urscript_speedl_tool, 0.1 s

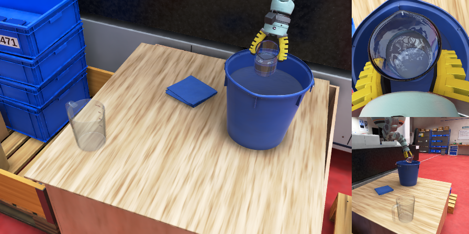R 295 569 963, -21 89 -40, -91 -2 42, 60. Camera 1444, 2 65 76, 100 -2 0

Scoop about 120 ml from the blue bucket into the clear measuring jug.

speedl(in_tool([0.079, 0.043, 0.005, -0.11, 0.68, 0.27]), a=5)
rq_move(107)
